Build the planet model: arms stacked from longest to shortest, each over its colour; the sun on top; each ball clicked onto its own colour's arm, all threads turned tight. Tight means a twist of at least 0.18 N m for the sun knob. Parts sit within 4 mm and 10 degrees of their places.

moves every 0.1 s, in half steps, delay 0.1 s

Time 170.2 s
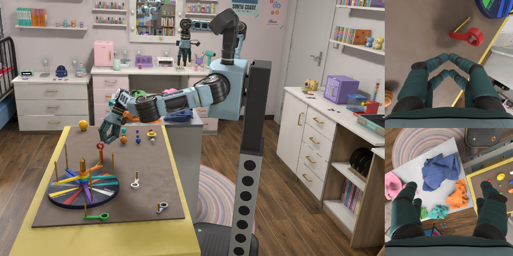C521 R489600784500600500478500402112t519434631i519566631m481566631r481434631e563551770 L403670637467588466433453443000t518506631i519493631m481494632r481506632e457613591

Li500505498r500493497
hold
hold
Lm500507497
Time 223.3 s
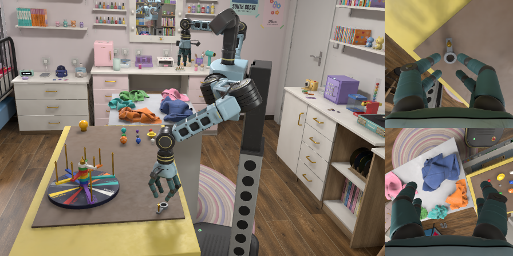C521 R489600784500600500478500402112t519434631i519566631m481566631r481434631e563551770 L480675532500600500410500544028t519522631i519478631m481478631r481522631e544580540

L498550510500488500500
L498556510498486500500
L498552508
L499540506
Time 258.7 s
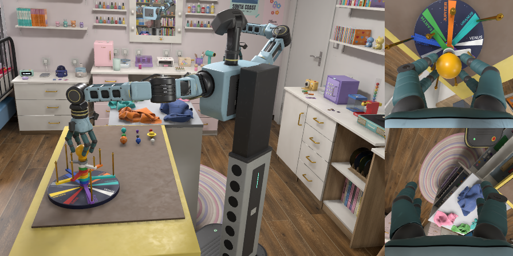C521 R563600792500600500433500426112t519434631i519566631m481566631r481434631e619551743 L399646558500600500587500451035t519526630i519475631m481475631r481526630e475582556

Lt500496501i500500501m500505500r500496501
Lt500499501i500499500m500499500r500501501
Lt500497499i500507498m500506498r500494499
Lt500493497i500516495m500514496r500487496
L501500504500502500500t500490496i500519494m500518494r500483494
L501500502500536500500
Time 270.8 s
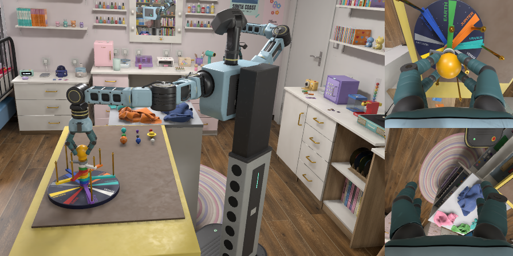C521 R563600792500600500433500426112t519434631i519566631m481566631r481434631e619551743 L399647558500600501599500516027t519522630i519478631m481477631r481522630e476588555

Li500513495m500512496
hold
Li500513496
L501496502
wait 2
Lt500495499i500508498m500508498r500493498
Lt500499500i500501500m500501500r500499500
Lt500502500i500498500m500498500r500502500
L501496504t500504500i500496500m500496500r500504500
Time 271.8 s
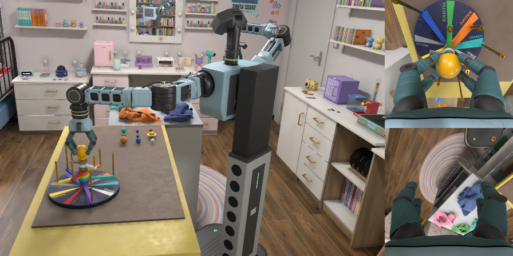C521 R563600792500600500433500426112t519434631i519566631m481566631r481434631e619551743 L399646558500600501599500515031t519523631i519476631m481475631r481523631e476588555

Lt500504500r500504500
hold
Lr500501500
Lt500501500i500499500r500501500
L499500504500484500500r500501500
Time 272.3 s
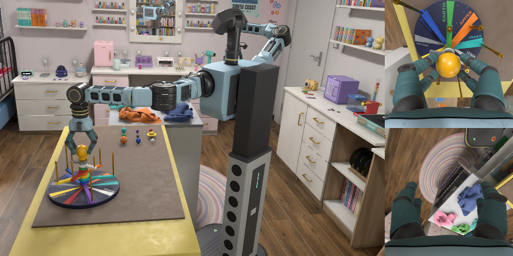C521 R563600792500600500433500426112t519434631i519566631m481566631r481434631e619551743 L399646558500600501599500515038t519527631i519473631m481472631r481527631e476588555

L501500502500442500500t500501500i500499500r500502500
L501500502500402500500i500499500
L501500502500378500500e500500500
L499500504500370500500
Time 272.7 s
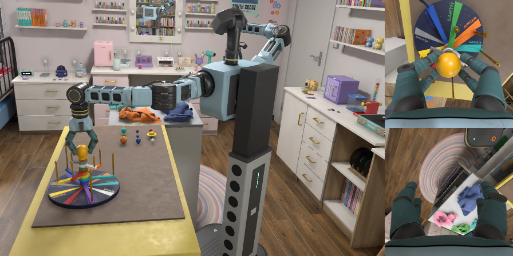C521 R563600792500600500433500426112t519434631i519566631m481566631r481434631e619551743 L399646558500600501586500551039t519528631i519472631m481472631r481528631e476587555

L499500504500368500500
L499500504500368500500e500500500
L501500504500370500500
L501500504500370500500
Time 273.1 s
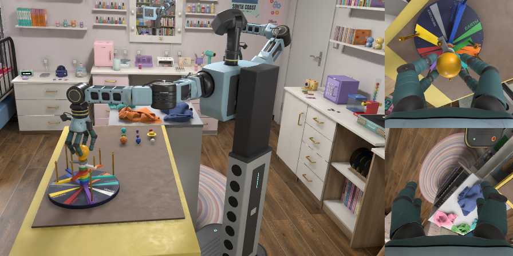C521 R563600792500600500433500426112t519434631i519566631m481566631r481434631e619551743 L399646558499600500523500597040t519528631i519472631m481472631r481528631e476587555

L501500502500368498500
L501500502500368498500e498498501
L501500504500368500500
L499500504500370500500
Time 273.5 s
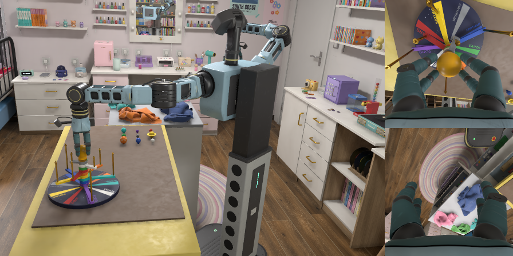C521 R563600792500600500433500426112t519434631i519566631m481566631r481434631e619551743 L399646558500600500446500584040t519528631i519472631m481472631r481528631e476586555

L499500504500368500500e496500501
L499500504500368500500
L501500504498368500500
L501500504498370500500e496500501
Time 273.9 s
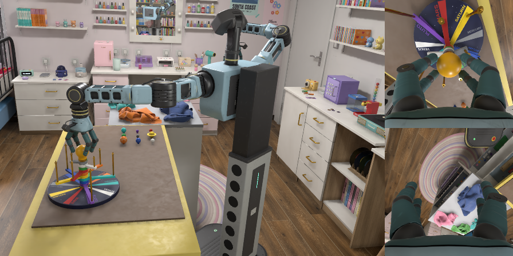C521 R563600792500600500433500426112t519434631i519566631m481566631r481434631e619551743 L399646558500600500402500520040t519528631i519472631m481472631r481528631e475585555

L501500502500370500500
L499500504500368500500
L500500502500368500500
L499500504500368500500e498500501
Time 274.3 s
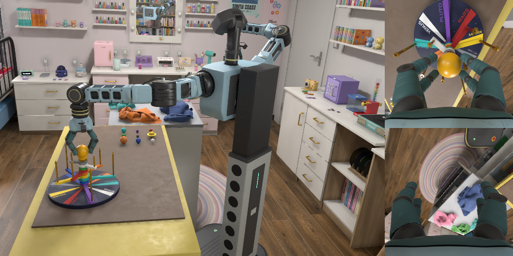C521 R563600792500600500433500426112t519434631i519566631m481566631r481434631e619551743 L399646558500600500417500443040t519528631i519472631m481472631r481528631e475585555

L501500504500368500500
L501500504500368500500
L501500502500368498500
L500500502500370500500e498498501
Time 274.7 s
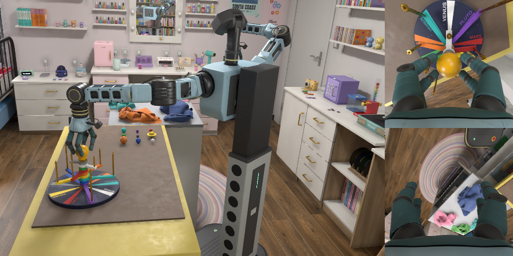C521 R563600792500600500433500426112t519434631i519566631m481566631r481434631e619551743 L399646558500600499484500401040t519528631i519472631m481472631r481528631e475584556

L499500504500370500500
L499500504500368500500
L501500504500368500500e500500500
L501500502500384500500
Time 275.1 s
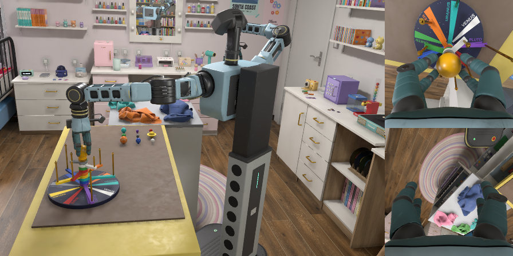C521 R563600792500600500433500426112t519434631i519566631m481566631r481434631e619551743 L399646558501600500559499420040t519528631i519472631m481472631r481528631e475583556

L501500504500426500500
hold
hold
hold
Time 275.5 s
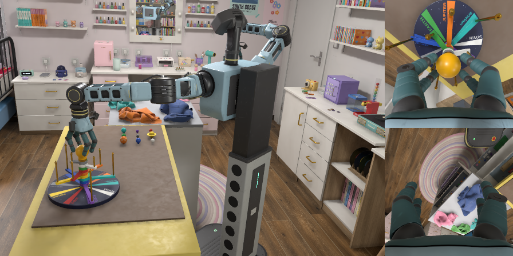C521 R563600792500600500433500426112t519434631i519566631m481566631r481434631e619551743 L399646558501600500587500451040t519528631i519472631m481472631r481528631e475583556

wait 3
L500500502
hold
hold
Lt499497500i500503500m500503500r500497500
Lt499495500i500505500m500505500r500496500
hold
Lt500495500i500505500m500505500r500496500
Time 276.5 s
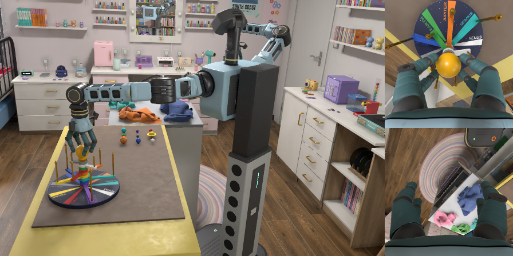C521 R563600792500600500433500426112t519434631i519566631m481566631r481434631e619551743 L399646558501600500587500451034t518525631i519475631m481474631r481526631e475583556

Lt501500500i500499500m500499500r500496500
Li500499500m500499500r500499501
Lt500495499i500508498m500508498r500495499
Lt500490497i500516496m500516496r500487496
L499502504500502500500t500490497r500487496
L501500504500536500500i500514496m500514496
L501500502500580500500
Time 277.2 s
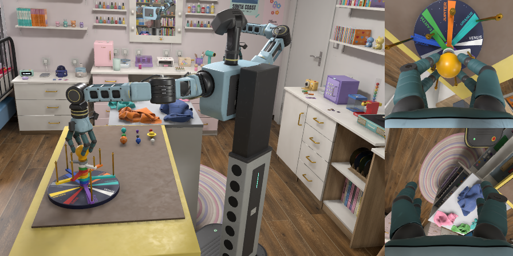C521 R563600792500600500433500426112t519434631i519566631m481566631r481434631e619551743 L399646558501600500585500447029t519522631i519477631m481477631r481523631e475583556

L501500502500614500500
L501500504500626500500t499490497i500516495m500515495r500485495e500512498
L501500504500630500500t499489496i500518494m500517494r500483494
L501500504500632500500t499488496i500519493m500519493r500482494
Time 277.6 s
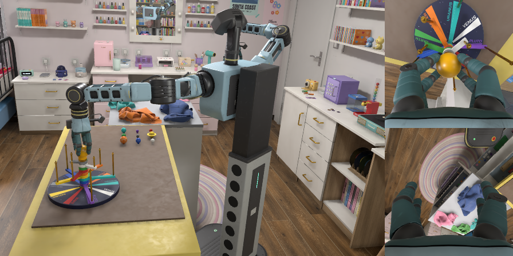C521 R563600792500600500433500426112t519434631i519566631m481566631r481434631e619551743 L399646558500600500528500404029t519522631i519477631m481477631r481523631e475584556

L501500504500632500500
L501500504500632500500
L501500504500632500500e502510499
L501498504500632502500
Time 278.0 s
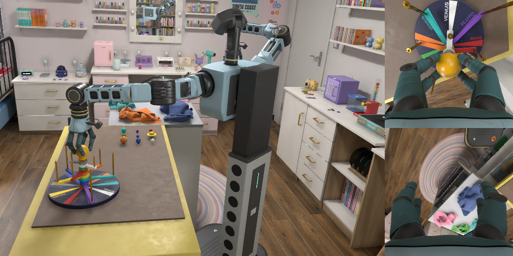C521 R563600792500600500433500426112t519434631i519566631m481566631r481434631e619551743 L399646558501600500450500413028t519522630i519478631m481477631r481523630e475584556

L501498504500632502500
L501498504500632500500
L501498504498632500500e498508500
L501498504498632500500
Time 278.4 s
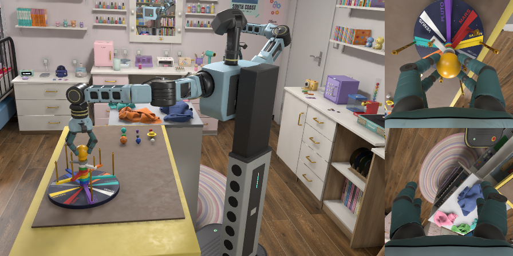C521 R563600792500600500433500426112t519434631i519566631m481566631r481434631e619551743 L399646558500600500403500476028t519522630i519478631m481477631r481523631e475585555

L501498504500632502500
L501498504500630500500
L501498504500630500500e498508500
L501498504500632500500
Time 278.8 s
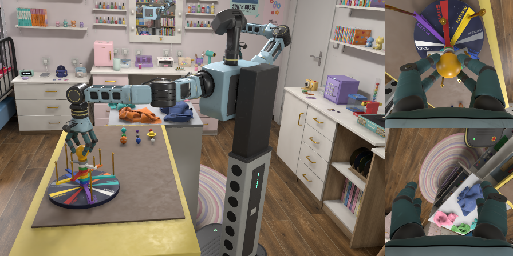C521 R563600792500600500433500426112t519434631i519566631m481566631r481434631e619551743 L399646558500600500415500553028t519522630i519478631m481477631r481523631e475586555

L501498502500632500500
L501498502500632500500e502510499
L501498502500632500500
L501498502500632500500
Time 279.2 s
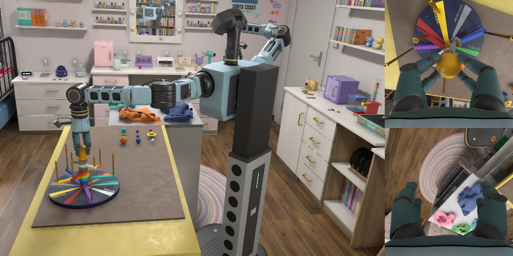C521 R563600792500600500433500426112t519434631i519566631m481566631r481434631e619551743 L399646558500600500479500598028t519522630i519478631m481477631r481523631e475587555

L501498502500632500500
L501498502500630500500e500506500
L501498502500630500500
L501498502500632500500
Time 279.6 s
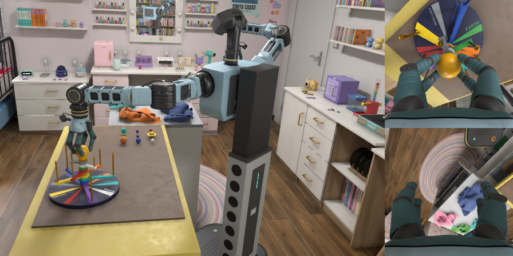C521 R563600792500600500433500426112t519434631i519566631m481566631r481434631e619551743 L399646558500600500556500583028t519522630i519478631m481477631r481523631e475588555

L501498502500632500500
L501498502500630500500e498508500
L501498502500596500500
L501498502500552500500
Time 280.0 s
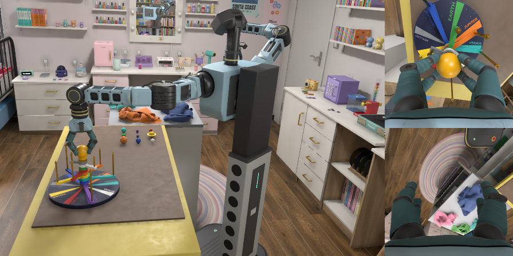C521 R563600792500600500433500426112t519434631i519566631m481566631r481434631e619551743 L399646558500600500597500523028t519522630i519478631m481477631r481523631e475588555

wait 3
Lt500490497i500516495m500516495r500485495
Lt500496499i500507498m500507498r500494498
Lt500501500i500499500m500499500r500501500
Lt500503500i500497500m500497500r500503500
Lt500504500i500496500m500496500r500504500
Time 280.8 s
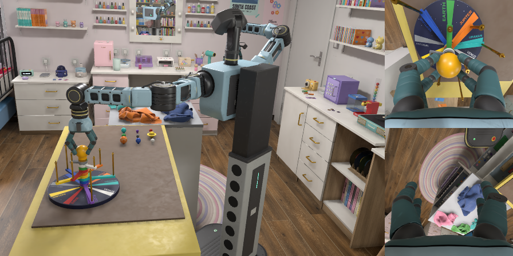C521 R563600792500600500433500426112t519434631i519566631m481566631r481434631e619551743 L399646558500600500599500515032t519524631i519476631m481475631r481524631e475588555

hold
hold
hold
L499500504500498500500
L499500504500464500500t500501500
